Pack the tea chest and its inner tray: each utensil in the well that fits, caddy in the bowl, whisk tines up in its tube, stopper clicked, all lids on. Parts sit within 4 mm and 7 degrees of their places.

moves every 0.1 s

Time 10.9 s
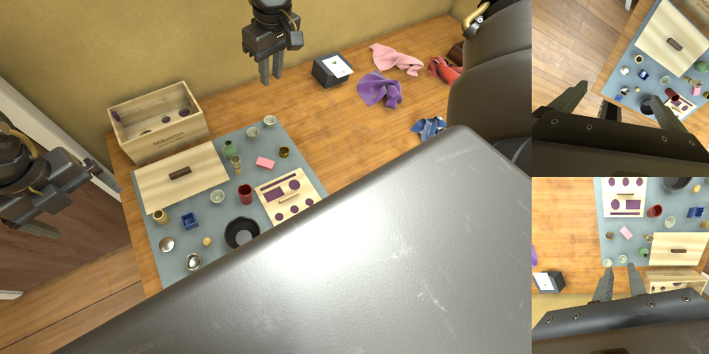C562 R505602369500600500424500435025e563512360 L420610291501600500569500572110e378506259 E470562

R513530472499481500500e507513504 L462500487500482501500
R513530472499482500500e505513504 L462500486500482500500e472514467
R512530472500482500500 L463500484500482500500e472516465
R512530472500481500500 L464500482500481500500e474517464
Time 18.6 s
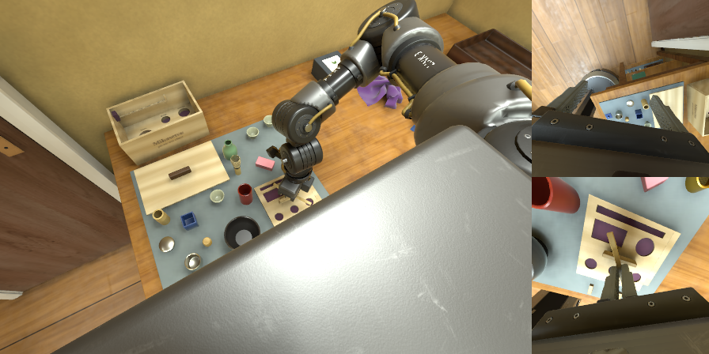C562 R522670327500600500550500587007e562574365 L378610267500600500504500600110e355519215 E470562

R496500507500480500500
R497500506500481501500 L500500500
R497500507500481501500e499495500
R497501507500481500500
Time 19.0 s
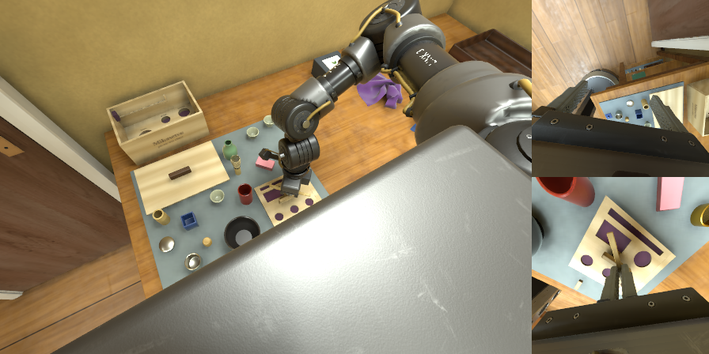C562 R520671330500600500519500598007e562572365 L378610267500600500504500600110e355519215 E470562

R496501507500480500500
R495501507500480500500
R496500507500481500500
R496500507500481500500
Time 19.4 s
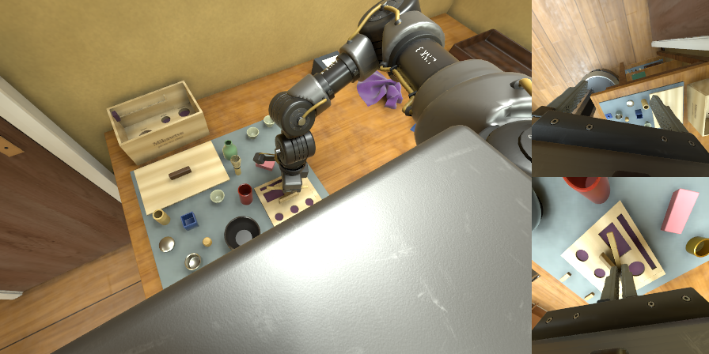C562 R519671333500600500491500600007e561571365 L378610267500600500504500600110e355519215 E470562

R496500507500481500500
R496501507500480500500
R495502509500480500500
R494502512500481500500
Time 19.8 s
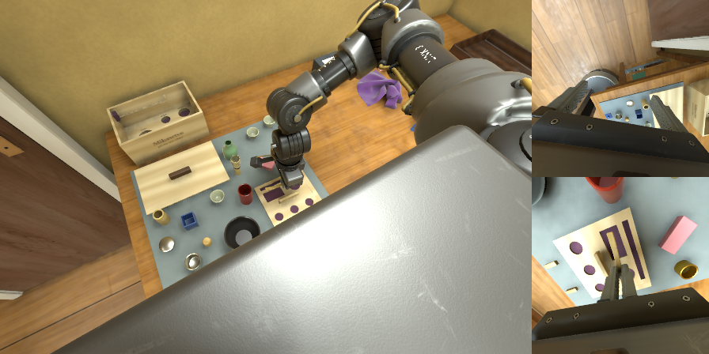C562 R517671336500600500466500594007e560570366 L378610267500600500504500600110e355519215 E470562

R492504515500485500500
R490509518
R491512515
R495513509e495505499
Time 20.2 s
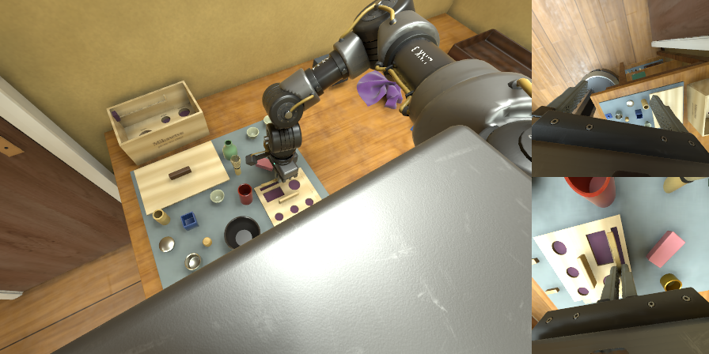C562 R513675342500600500454501589007e559571366 L378610267500600500504500600110e355519215 E470562

R499512502
R500509500
R500506500
R500504500
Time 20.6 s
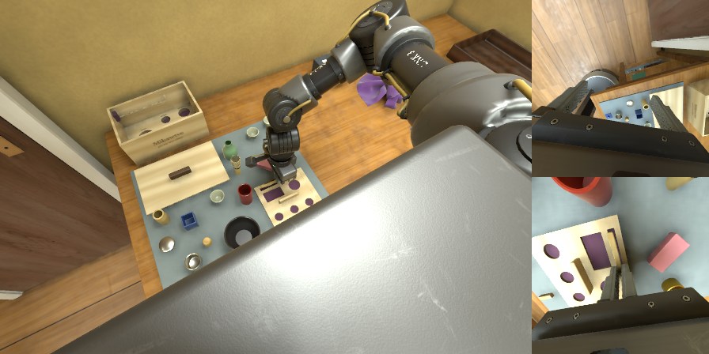C562 R513679343500600500454500589007e557573365 L378610267500600500504500600110e355519215 E470562

hold
R500501500
hold
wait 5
R500501500
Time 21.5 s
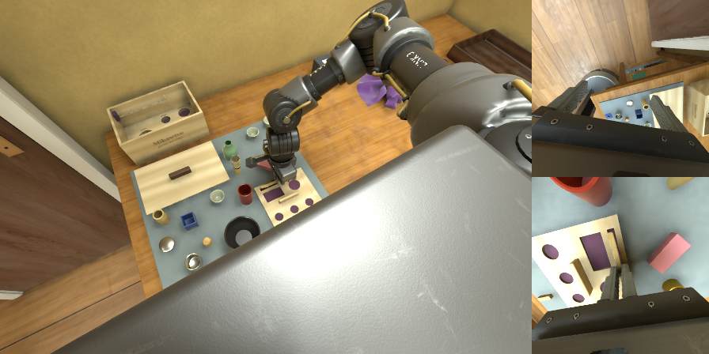C562 R513680343500600500454500589007e558574365 L378610267500600500504500600110e355519215 E470562

R501503500
R501505500500499500500
R500506500
R500505500
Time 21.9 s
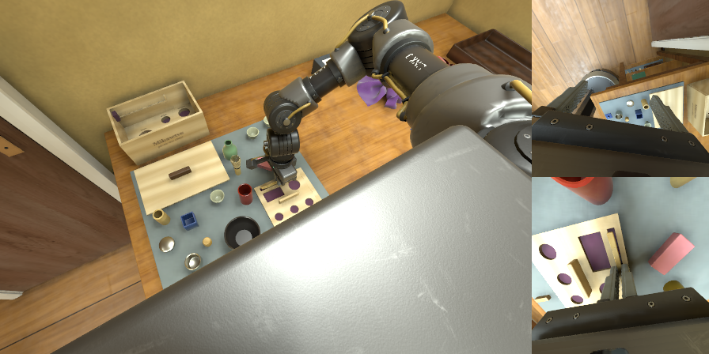C562 R513681343500600500454500589007e557575365 L378610267500600500504500600110e355519215 E470562

R500503500
R500500500
hold
hold
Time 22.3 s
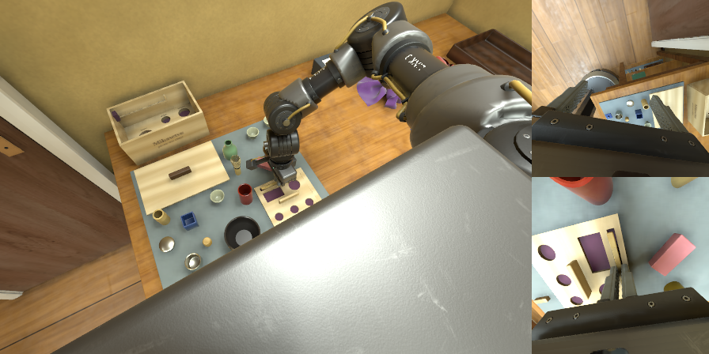C562 R513682343500600500454500589007e557575365 L378610267500600500504500600110e355519215 E470562

hold
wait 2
R500498500
R500496500
R500496500
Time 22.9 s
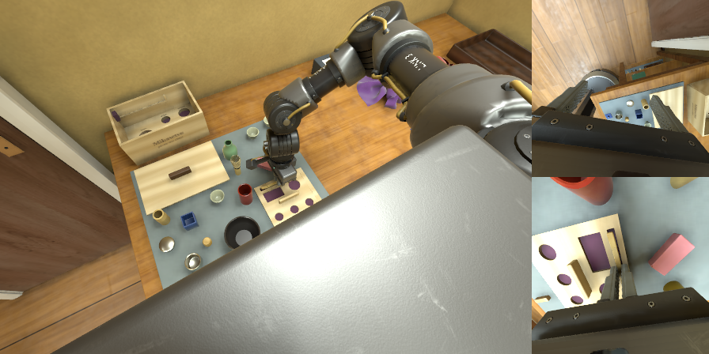C562 R513681343500600500454500589007e558575365 L378610267500600500504500600110e355519215 E470562

R500497500
hold
hold
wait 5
R500501500
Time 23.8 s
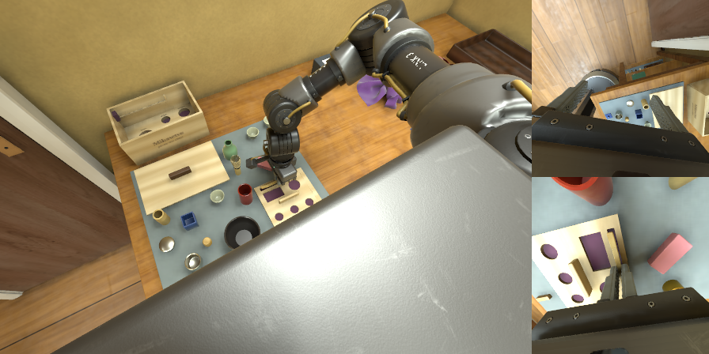C562 R513680343500600500454500589007e558574365 L378610267500600500504500600110e355519215 E470562

R500502500
R501503500500501500500
R501505500
R500505500
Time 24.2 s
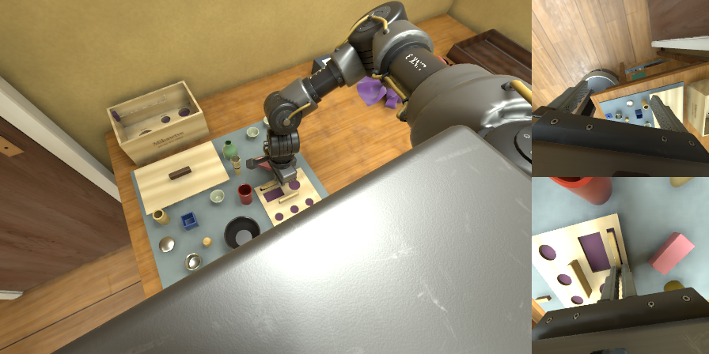C562 R513682343500600500454500589007e558575365 L378610267500600500504500600110e355519215 E470562

R500503500
R500500500
hold
hold
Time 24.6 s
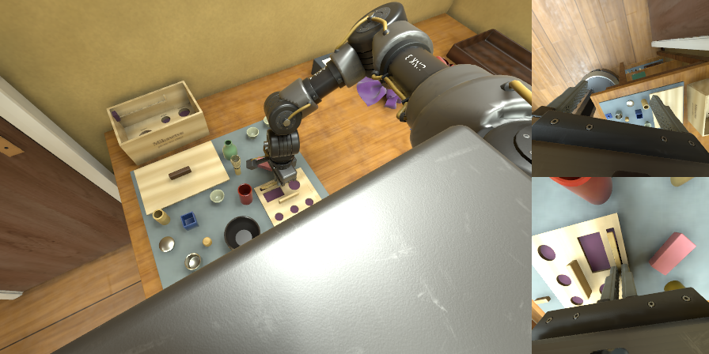C562 R513682343500600500454500589007e558575365 L378610267500600500504500600110e355519215 E470562

hold
hold
hold
R500498500
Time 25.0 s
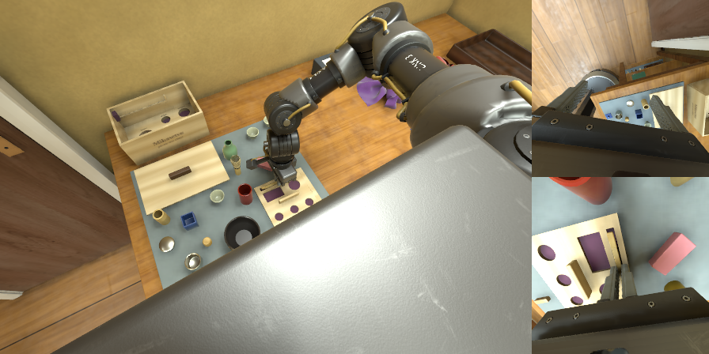C562 R513682343500600500454500589007e558575365 L378610267500600500504500600110e355519215 E470562

R500496500
R500496500
R500497500
hold
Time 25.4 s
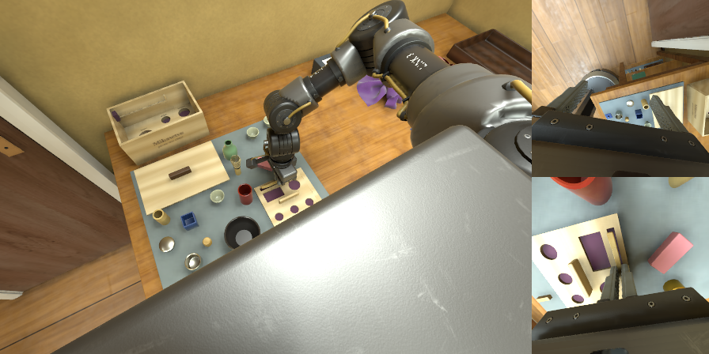C562 R513680343500600500454500589007e558574365 L378610267500600500504500600110e355519215 E470562

hold
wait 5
R500501500
R499502500
R499503500
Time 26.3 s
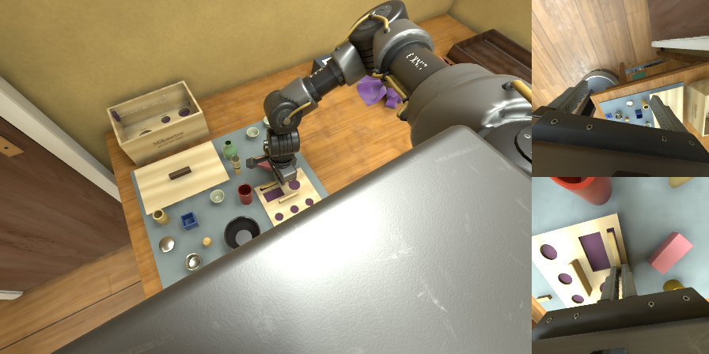C562 R513681343500600500454500589007e558575365 L378610267500600500504500600110e355519215 E470562

R500505500
R500505500
R500503500
R500500500
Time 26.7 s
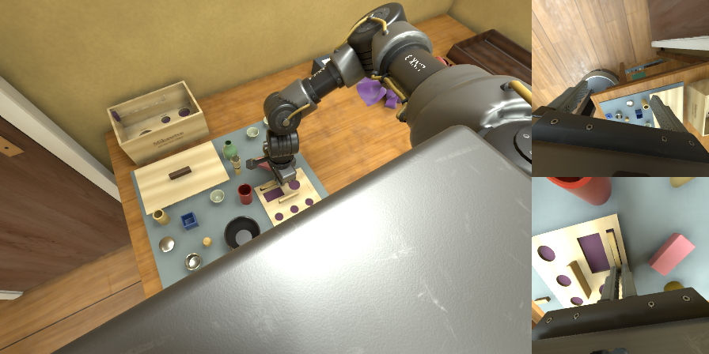C562 R513682343500600500454500589007e557576365 L378610267500600500504500600110e355519215 E470562

hold
hold
hold
hold
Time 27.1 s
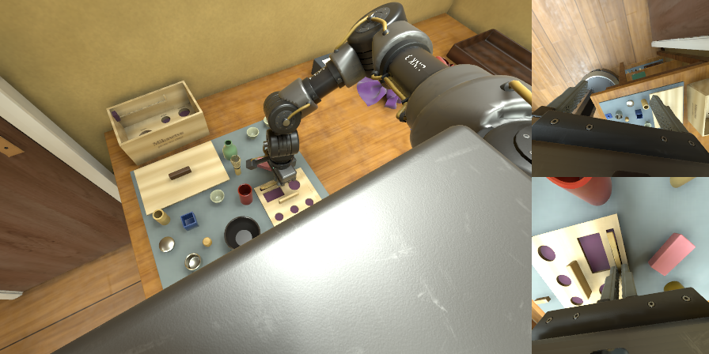C562 R513682343500600500454500589007e558575365 L378610267500600500504500600110e355519215 E470562

hold
R500498500
R500496500
R500496500
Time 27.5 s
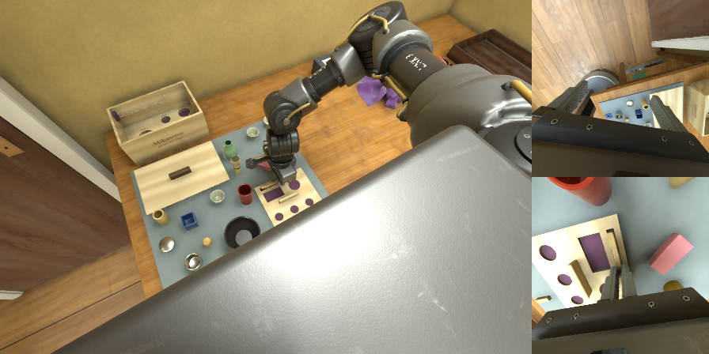C562 R513681343500600500454500589007e558575365 L378610267500600500504500600110e355519215 E470562

R500497500
hold
hold
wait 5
R500494500
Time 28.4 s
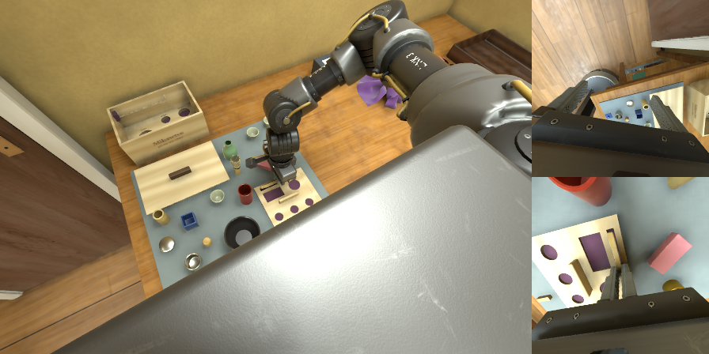C562 R513680343500600500454500589007e558574365 L378610267500600500504500600110e355519215 E470562

R500488503
R497486514
R494489525
R490492537
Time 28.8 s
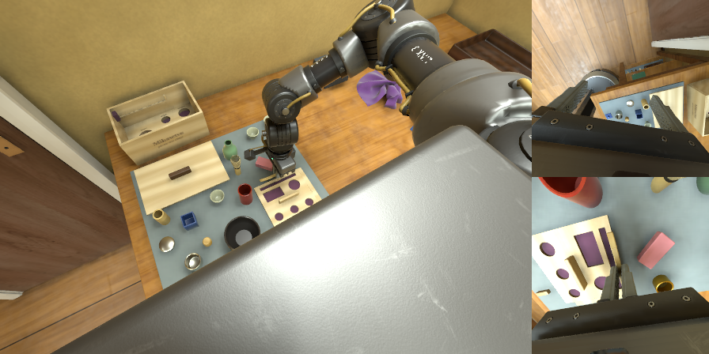C562 R512676347500600500454500589007e558570366 L378610267500600500504500600110e355519215 E470562

R489495545
R488497547
R489500542
R491503534
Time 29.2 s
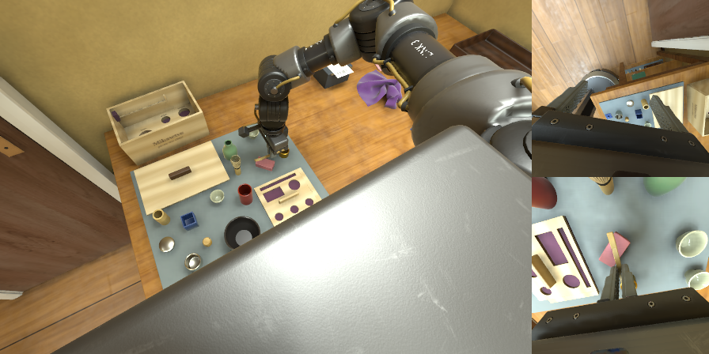C562 R507674367500600499454501589007e555568366 L378610267500600500504500600110e355519215 E470562

R494507526
R496514515
R499519507
R500517501
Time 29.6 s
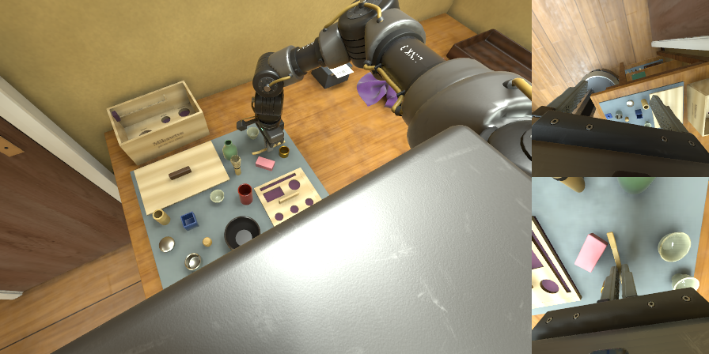C562 R505679374501600499454501589007e551571365 L378610267500600500504500600110e355519215 E470562

R500510500
R500505500
hold
hold
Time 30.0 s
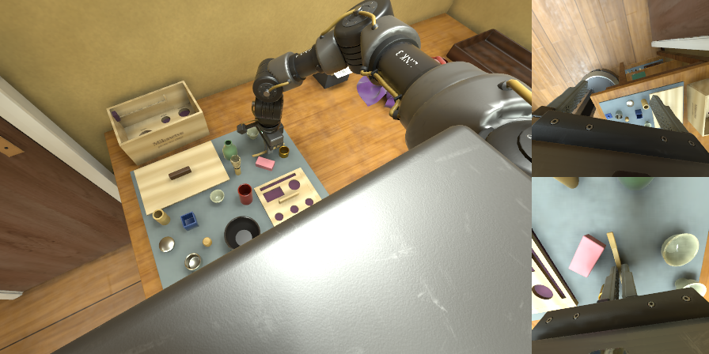C562 R505682374500600500454501589007e550573365 L378610267500600500504500600110e355519215 E470562

hold
R501501500
R501503500
R500505500
R500506500
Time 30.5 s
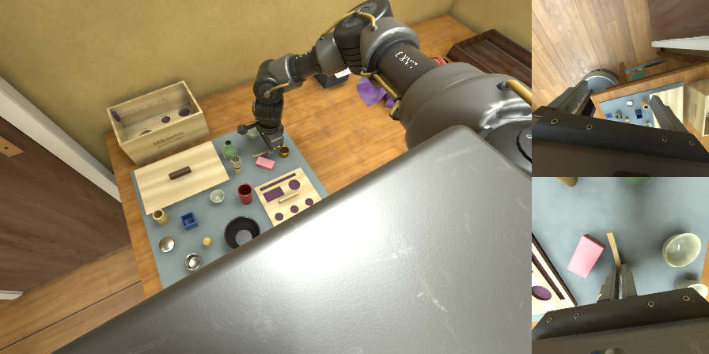C562 R505683374500600500454500589007e550574365 L378610267500600500504500600110e355519215 E470562

R500506499
R500500500
hold
hold
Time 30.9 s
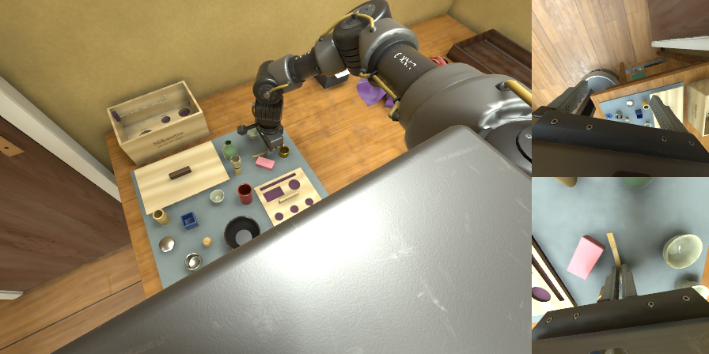C562 R505684374500600500454500589007e550574365 L378610267500600500504500600110e355519215 E470562

hold
hold
hold
R501500499500500500515
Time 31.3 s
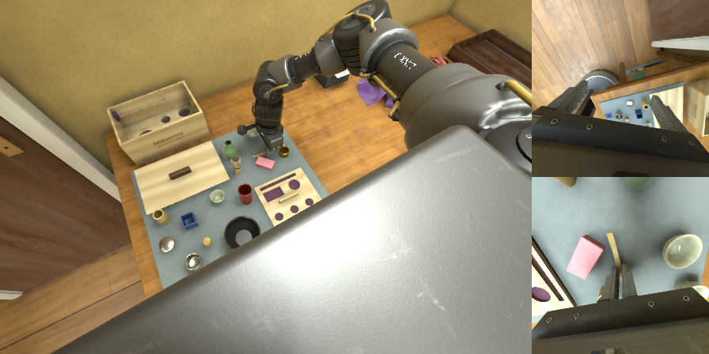C562 R505684374500600500454500589007e550574365 L378610267500600500504500600110e355519215 E470562

hold
hold
hold
R500499500
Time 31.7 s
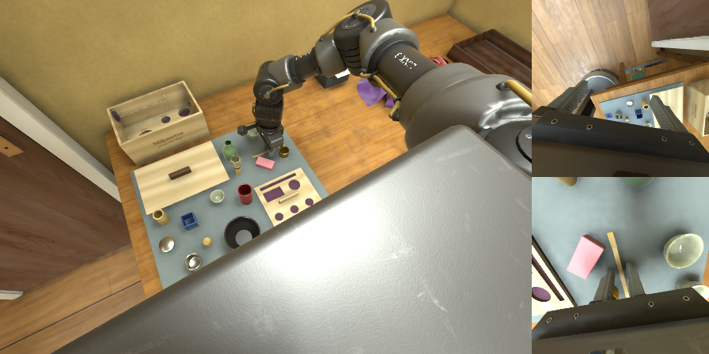C562 R505684374500600500454500589022e550574365 L378610267500600500504500600110e355519215 E470562

R500494500
R500488500
R499485500
R499485500
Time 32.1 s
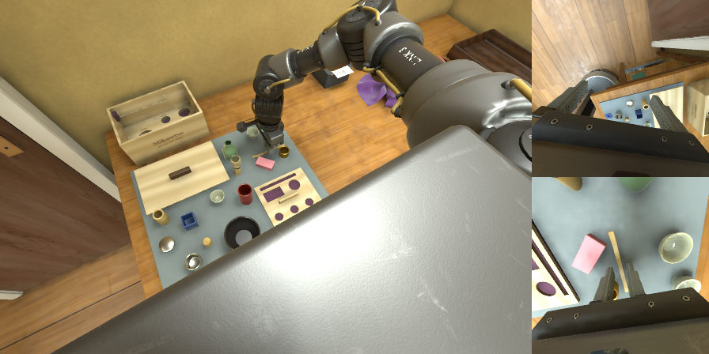C562 R505679374500600500454500589022e551572365 L378610267500600500504500600110e355519215 E470562

hold
R500499500
R499503500
R499504500
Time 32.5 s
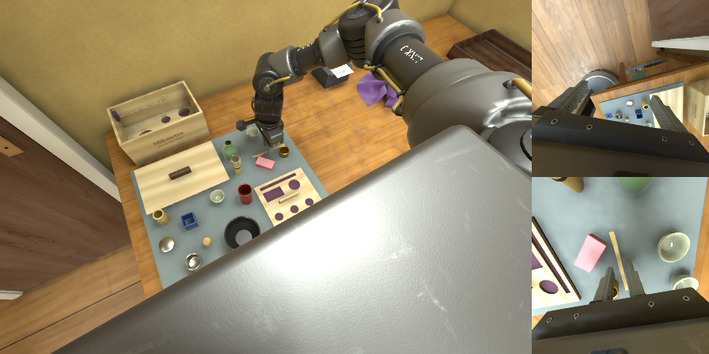C562 R504679374500600500454500589022e551570366 L378610267500600500504500600110e355519215 E470562

R500503500
hold
hold
R501506500
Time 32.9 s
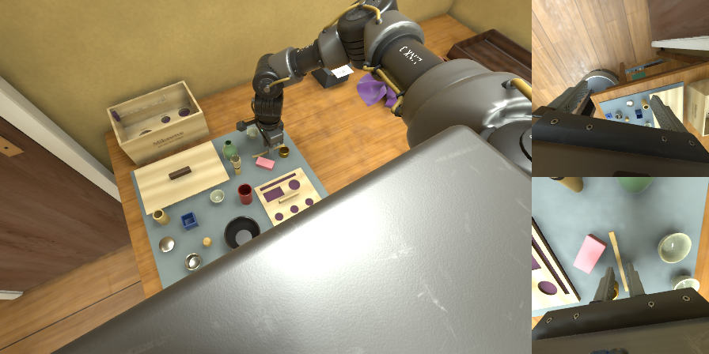C562 R505679374500600500454500589022e551571365 L378610267500600500504500600110e355519215 E470562

R501511500
R501512499
R500508500
R500504500
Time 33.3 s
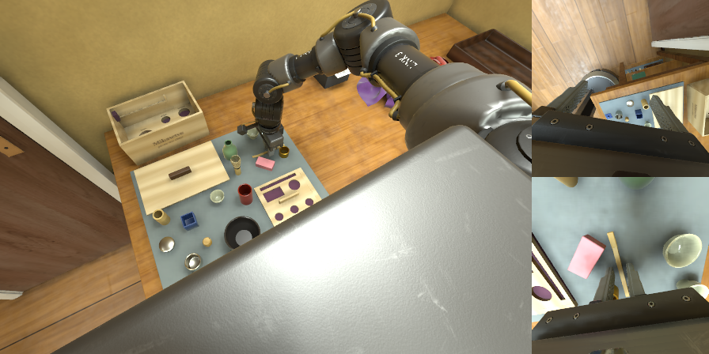C562 R505684374500600500454500589022e550574365 L378610267500600500504500600110e355519215 E470562

hold
hold
R500500500500500500484
hold
hold
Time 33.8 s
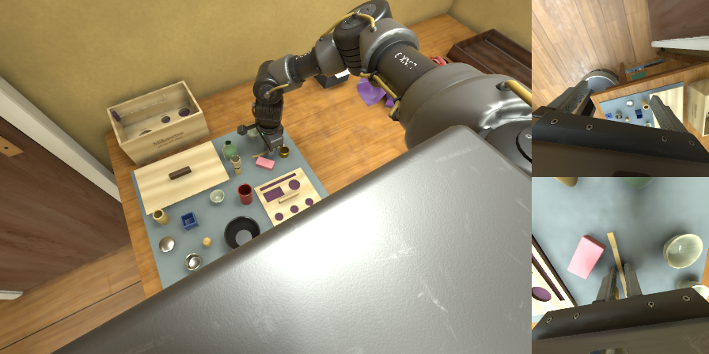C562 R505684374500600500454500589009e550574365 L378610267500600500504500600110e355519215 E470562

hold
R500498500
R500489500
R500480499500500500497
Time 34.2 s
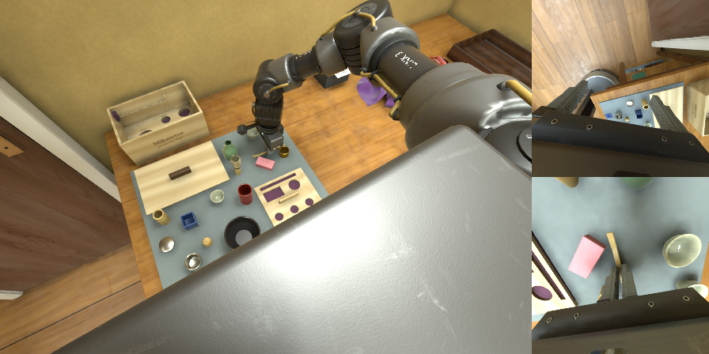C562 R505682374500600500454500589007e551573365 L378610267500600500504500600110e355519215 E470562

R501474495
R504474488
R507479473
R511487458
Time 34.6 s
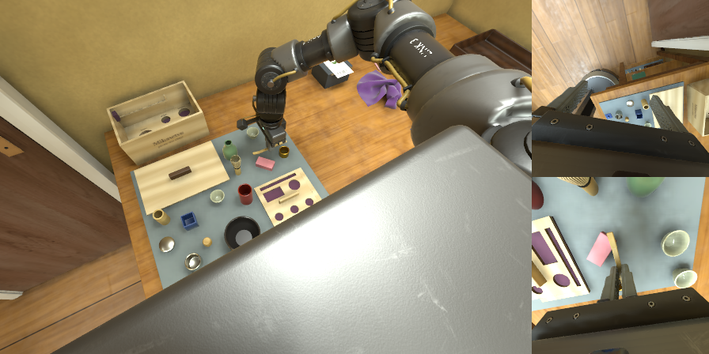C562 R506672368500600500454500589007e556567366 L378610267500600500504500600110e355519215 E470562

R512495451
R512501451
R511505458
R509508465e500510498
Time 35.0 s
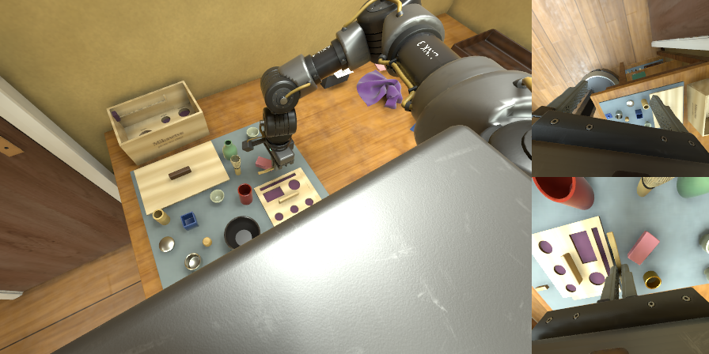C562 R511672349500600500454500589007e560569366 L378610267500600500504500600110e355519215 E470562

R505512478e498510498
R503515489e498510498
R502514497
R500510499
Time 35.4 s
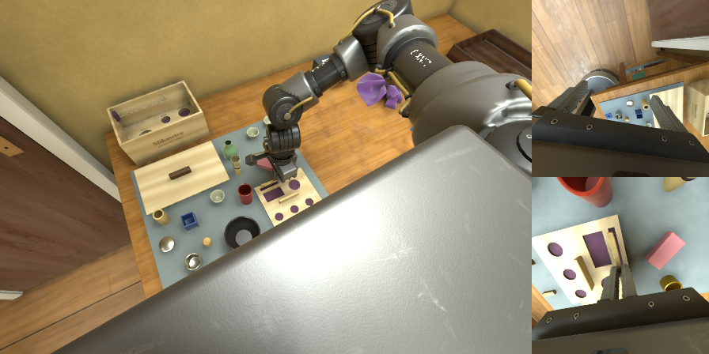C562 R513677343500600500454500589007e559573365 L378610267500600500504500600110e355519215 E470562

R500507500
R500505500
R500503500
hold
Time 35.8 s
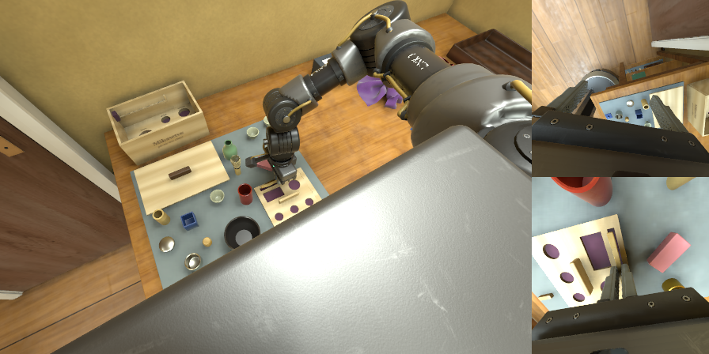C562 R513679343501600500454501589007e558575365 L378610267500600500504500600110e355519215 E470562

hold
R500500500
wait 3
R500501500
R500503500
R500504500
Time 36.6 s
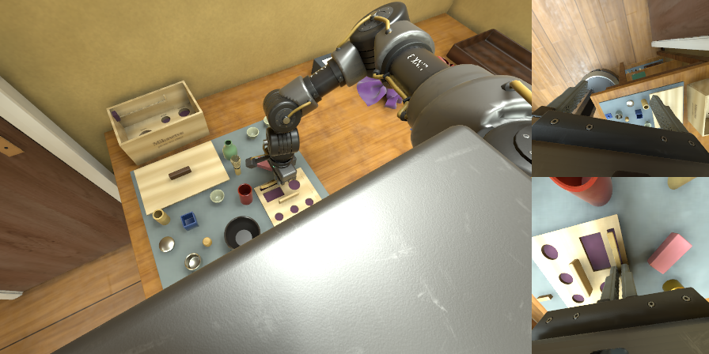C562 R513680343500600500454501589007e558575365 L378610267500600500504500600110e355519215 E470562

R500505500
R500505500
hold
R501501500
R500500500
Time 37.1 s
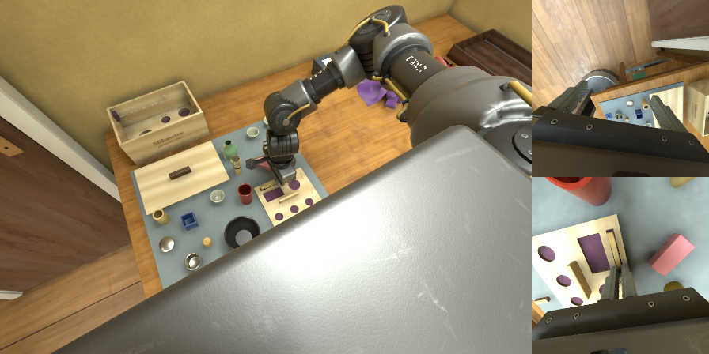C562 R513682343500600500454500589007e558576364 L378610267500600500504500600110e355519215 E470562

hold
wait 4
R500500500500500500507
hold
hold
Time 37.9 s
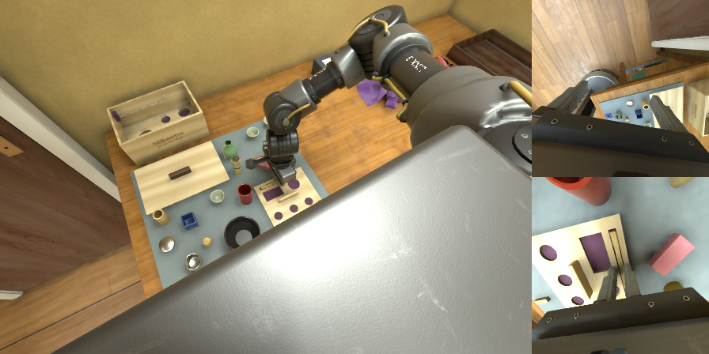C562 R513682343500600500454500589014e558576364 L378610267500600500504500600110e355519215 E470562

hold
R500498500
R499493502
R498489504500504500500
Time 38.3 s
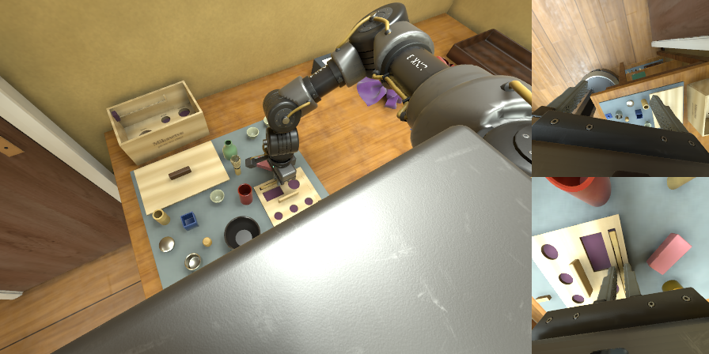C562 R513680343500600500454500589014e558575364 L378610267500600500504500600110e355519215 E470562

R496490506500510501500
R495493507500516500500
R496496508500518500500
R495497508500519500500
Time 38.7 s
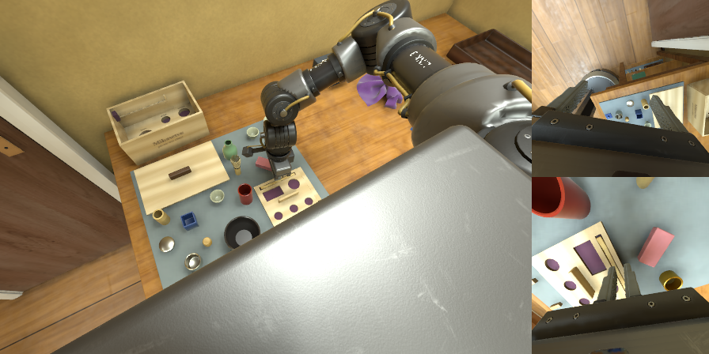C562 R511677347500600500476500597014e559574365 L378610267500600500504500600110e355519215 E470562

R495497507500519500500
R496497507500518500500
R496497507500518500500
R495498507500519500500
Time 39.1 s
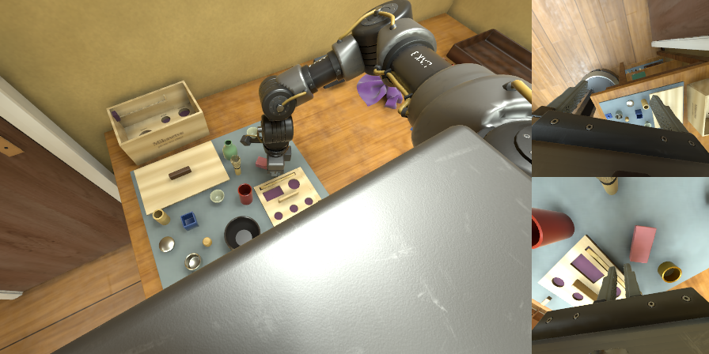C562 R509676350500600499503501600014e559574365 L378610267500600500504500600110e355519215 E470562

R495498508500519500500
R495497508501518500500
R495497508500518500500
R493496510500516500500
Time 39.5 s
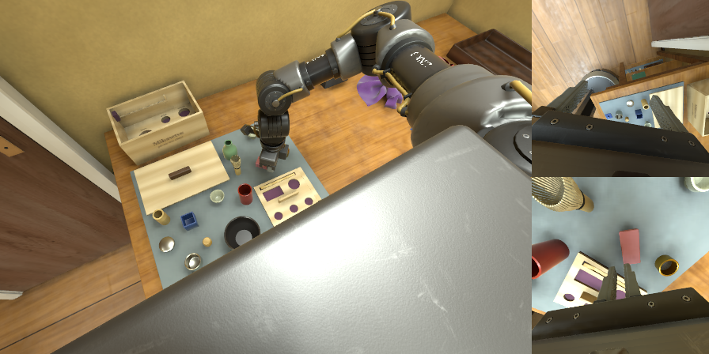C562 R506675353500600500529501596014e558574365 L378610267500600500504500600110e355519215 E470562

R490495516500509500500
R488496518
R490499516
R494502510
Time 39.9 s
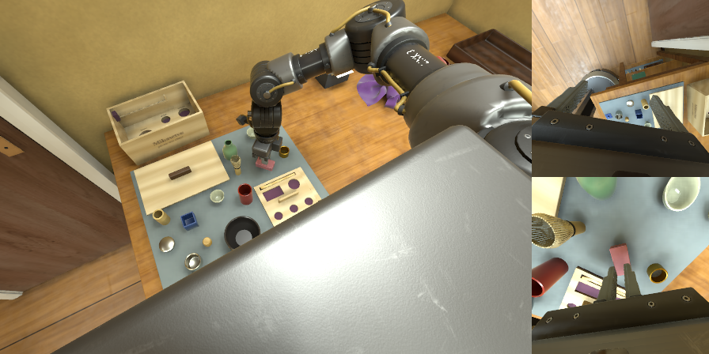C562 R503674359500600500534500594014e555573365 L378610267500600500504500600110e355519215 E470562

R497505504500500500500
R499506501
hold
hold
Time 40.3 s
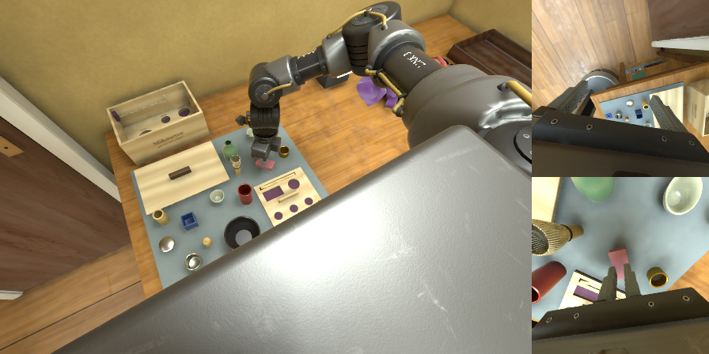C562 R502676360500600500534500594014e554575365 L378610267500600500504500600110e355519215 E470562

hold
R501500500500500500532
hold
hold
hold
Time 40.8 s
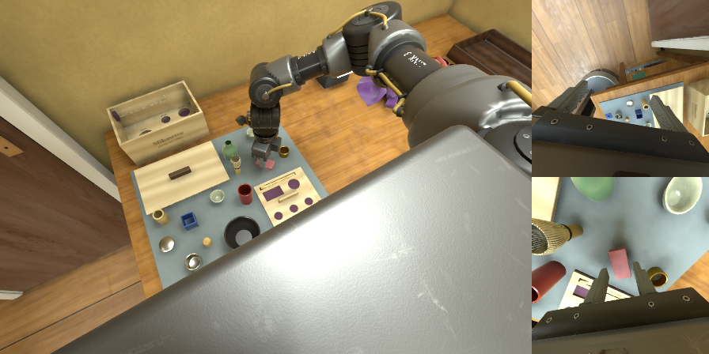C562 R502676360500600500534500594046e554575365 L378610267500600500504500600110e355519215 E470562

hold
hold
R499503500
R499511500
R500516500
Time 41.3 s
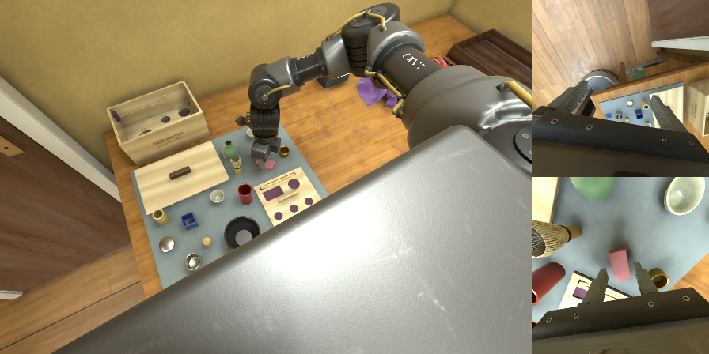C562 R502677360500600500534500594046e553576364 L378610267500600500504500600110e355519215 E470562

R501515500
R500510500
R500505499
hold
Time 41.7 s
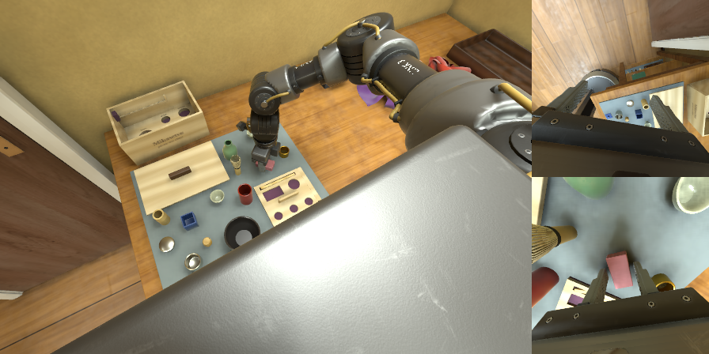C562 R502682360500600499534501594046e552579363 L378610267500600500504500600110e355519215 E470562

hold
R500500500500500500460
R500500500500500500460
R500500500500500500460
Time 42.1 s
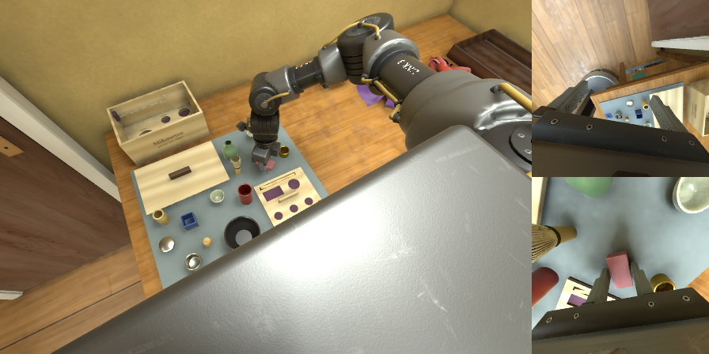C562 R502682360500600500534500594032e553579363 L378610267500600500504500600110e355519215 E470562

R500500500500500500463
hold
hold
R501497499e499494502
R501491498e500491503
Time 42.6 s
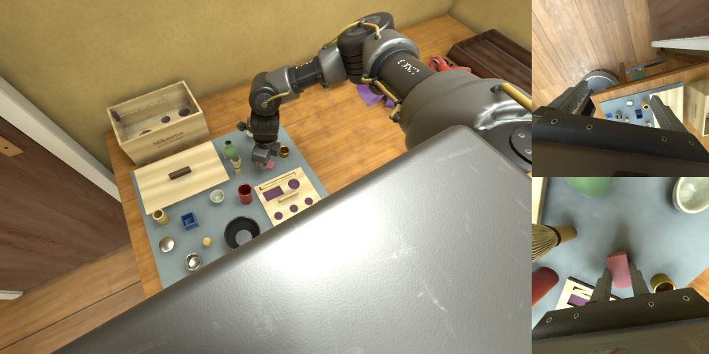C562 R502682360500600500534500594030e552578364 L378610267500600500504500600110e355519215 E470562

R501486495500498500500
R502486489500491500500
R504490483500485500500
R505493482500482500500
